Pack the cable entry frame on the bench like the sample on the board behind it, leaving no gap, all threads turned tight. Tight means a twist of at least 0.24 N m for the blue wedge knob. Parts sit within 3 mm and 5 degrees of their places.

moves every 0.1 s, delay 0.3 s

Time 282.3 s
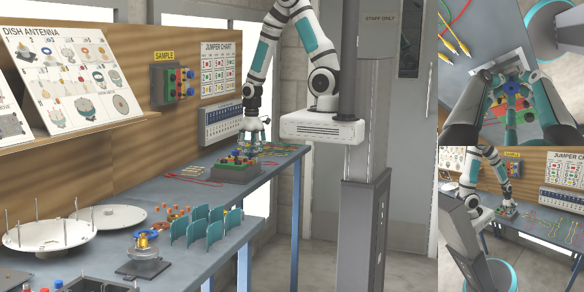C511 R533615796500600500468500405026t500480646i520493646m513517646r487518646l480494646e568460769

R501499500500551501500
R501499500499551500500
R501499500499551500500
R501499500500551500500
R501499500500551500500
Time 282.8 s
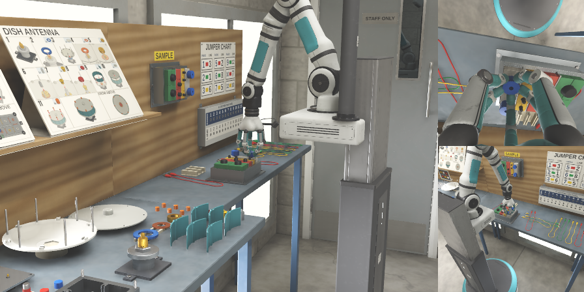C511 R533615796500600500404500472026t500480646i520493646m513517646r487518646l480494646e568460769

R501499500500551500500
R501499501500552500500
R501499501500551501500
R501499501500551501500
R501499501500551500500
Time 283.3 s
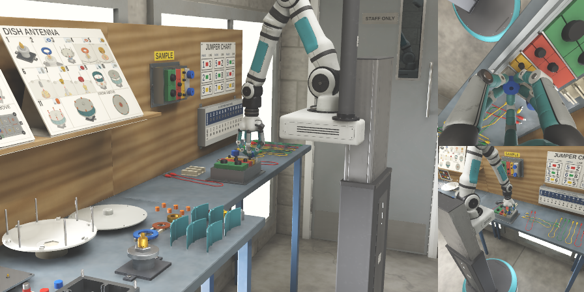C511 R533615796500600500423500563026t500480646i520493646m513517646r487517646l480494646e568460770

R501499501500551500500
R501499501500551500500
R501499501500551500500i492504496r507493496l507501497
R501499500500551500500
R501499500500551501500
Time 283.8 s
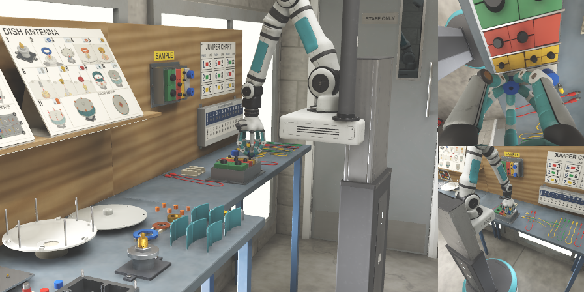C511 R533615796500600500509500600026t500479646i520493646m513517646r487517646l480494646e568460770

R501499501500551501500
R502499501500551500500
R502499501500551500500t500505498i493503497m495496497r505494496l506500497
R501499500500551500500t500502499i497501499m498499499r502498499l502500499
R501499500500551500500t500499500i501500500m500501500r500501500l499500500
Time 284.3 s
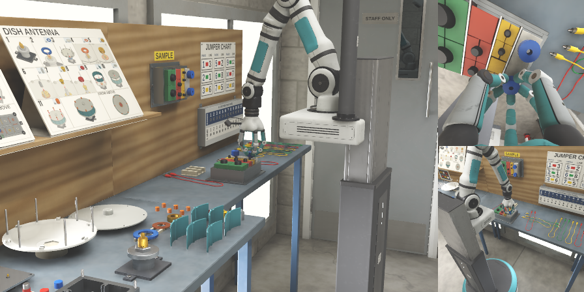C511 R533615796500600500587500549026t500480646i520493646m513517646r487517646l480494646e568460770

R502499500500538500500m500501500
R502499500500517500500t500499500i501500500m501501500r500501500
Rt500499500i501500500r499501500l499499500
Rt500497500i503500500m502502500r498502500l498498500
R501499500500486500500l497498500
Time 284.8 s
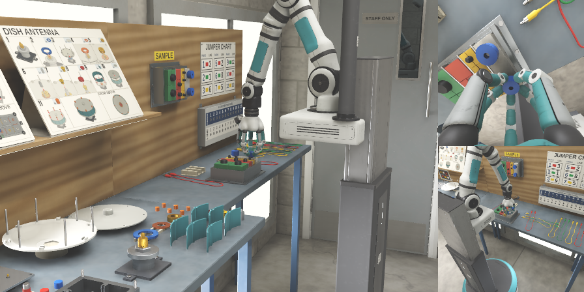C511 R533615796500600500593500463029t500478646i521492646m513518646r486519646l478494646e568460770

R501499500500466500500
R501499500500453500500t500498500m501502500r499501500
R501499500500449500500r499501500
R501500500500449500500i501500500
R501500500500449500500t500499500m500501501
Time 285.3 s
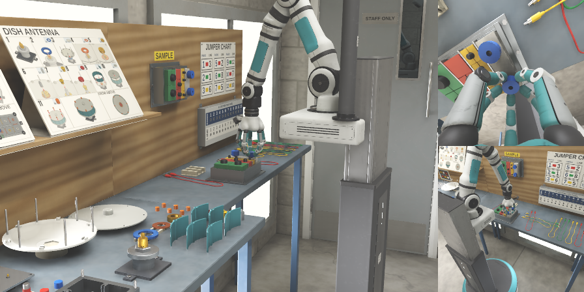C511 R533615796500600500599500483034t500475647i524492646m515520646r485520646l476492646e568460769

R501499500500449500500
R501499500500449500500
R501499500500449500500l499500500
R501499501500449500500
R501499501500449500500
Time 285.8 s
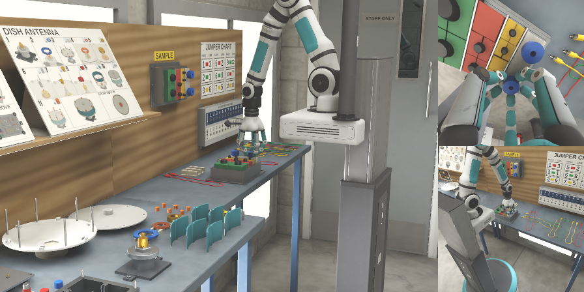C511 R533615796500600500570500572037t500473647i525492646m516521647r484521646l475492646e568460769

R501500500500449500500
R501500500500449500500
R501499500500449500500
R501499500500449500500
R502499500500449500500
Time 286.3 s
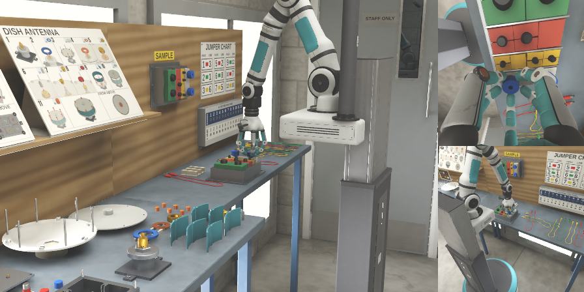C511 R533615796500600501480499598037t500473647i525492646m515521647r484521646l474492646e568460769

R502500500500449500500
R501500500500449500500
R501499500500449500500
R501499500500449500500
R501499500501449500500
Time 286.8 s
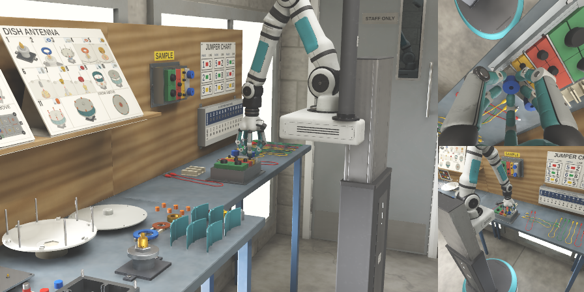C511 R533615796500600500408500539037t500473647i525492646m515521647r484521646l474492646e568460770

R501499500501449500500
R501499500500449500500
R501500500500450500500
R501500500500450500500
R501499500500449500500
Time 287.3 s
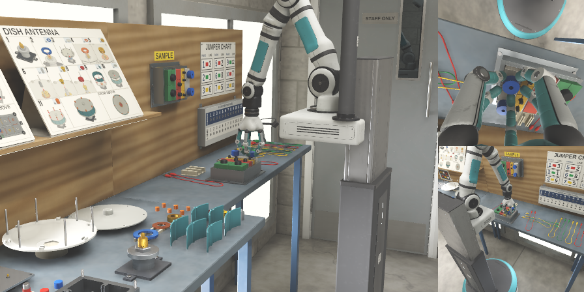C511 R533615796500600500416500446037t500473647i525492646m515521647r484521646l474492646e568460769

R501499500500449500500
R501499500501449500500t500502500i499500500m499498500r501499500l501500500
R501499500501449500500t500505500i496501500m497496500r503496500l504501500
R501499500500450500500m497496500
R501500500500464500500t500504500i495501500l504501500
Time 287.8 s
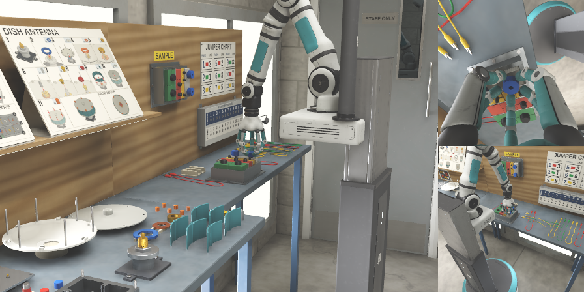C511 R533615796500600500496500400037t500473647i525492646m515521647r484521646l474492646e568460770

R502500501500485500500i498501499m498498498l501501499
Rt500504498i495502497m496494497r504495497l505502498
R501499500t500507496i491503495m494491495r507492495l508503496
Rm495491496
R501499500500515500500i493502497
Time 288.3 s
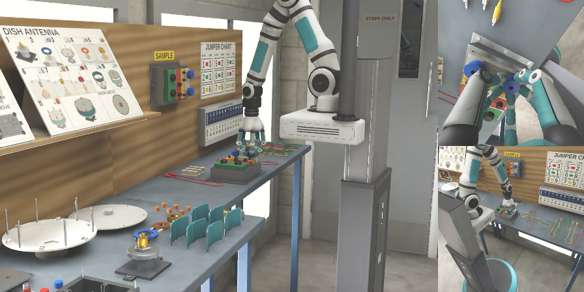C511 R533615796500600500563500422029t500477647i521493647m513518647r486518647l478493646e568460770

R501499500500536501500m496492496r505493496
R501499500500548501500i494503497
R501499500500551500500m495493496r504492496l506501497
R501499500500551500500
R501499500500551500500
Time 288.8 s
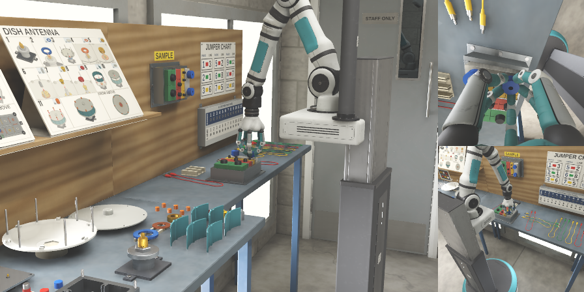C511 R533615796500600500532500405027t500478646i519493645m512516646r488518646l480494645e568460770

R501499501500551500500
R501499501500551501500
R501499501500551501500
R501499501500552500500
R501499501500552500500i494504497r503491495l507500497
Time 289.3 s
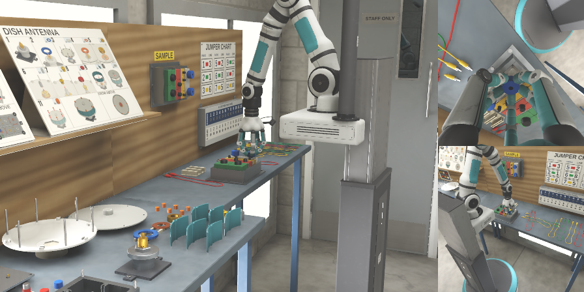C511 R533615796500600500440500420027t500478646i519493645m512517646r488518646l480494645e567460770

R501499501500551500500
R501499501500551501500
R501499500500551501500
R502499501500551500500
R502499501500551500500
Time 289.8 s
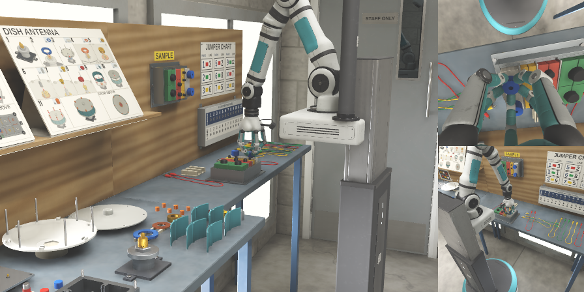C511 R533615796500600500400500505027t500478646i520493645m512516646r487517646l480493645e567460770

R501499500500551500500
R502499500500551501500
R502499500500551501500
R502499500500551500500
R502499500499551500500
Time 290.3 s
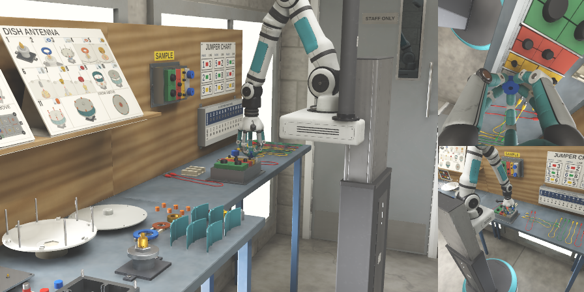C511 R533615796500600500448500585027t500478646i520493645m512517646r487517646l480493645e567460770

R502499500500551500500
R502499500500551500500
R501499500500551500500
R501499500500551500500
R501499500500551500500
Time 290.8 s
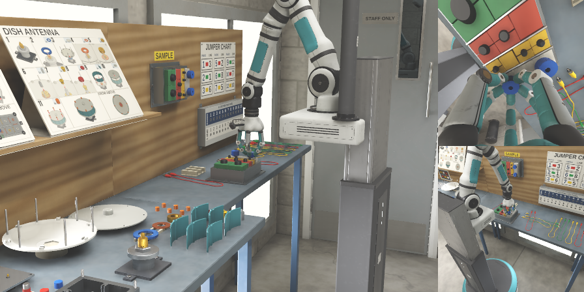C511 R533615796500600500541500591027t500478646i520493645m512517646r487517646l480493645e567460770

R501499500500551500500
R501499500500551500500t500505498i496503498m497495498r503495498l504501498
R501499500500551501500t500501499i499501499m499499499r501498499l501500499
R501499500500550501500t500499500i501500500m500501500r499500500l499500500
R501499500500534500500r499500500
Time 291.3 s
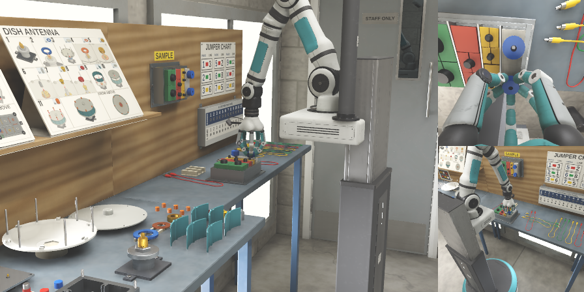C511 R533615796500600500598500518027t500478646i520493645m512517646r487517646l480493645e567460770

R501499500500513500500t500499500i501500500m501501500r499500500l499499500
Rt500499500i501500500r499501500
R501499500500499500500t500498500i502499500m501502500r498501499l498499500
R501499500500483500500r499501499
R501499500500462500500t500498500i502500500m502502500l499500500
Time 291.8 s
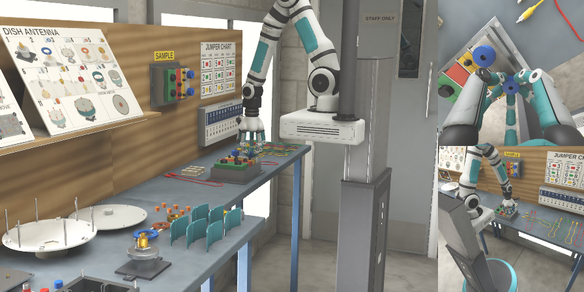C511 R533615796500600500592500460030t500477646i521493646m513518646r486519646l478493645e567460770

R501499500500451500500i502500500m502502500r499502500l499500500
R501500500500449500500i502500501m502502500r499502501l498500501
R501500500500449500500t500499500i502500501
R501499500500449500500
R501499500500449500500i501500500
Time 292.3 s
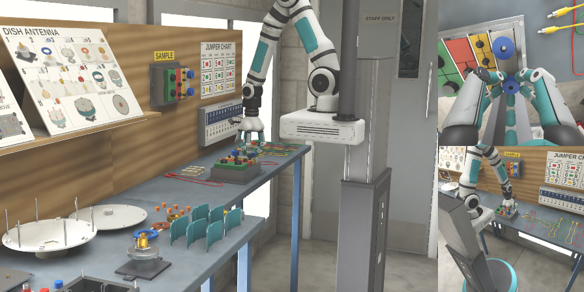C511 R533615796500600500599500516035t500474646i523492646m515520646r485520645l477492645e567460770

R501499500500449500500
R501499500500449500500
R501499500500449500500
R502500500500449500500
R502500500500449500500
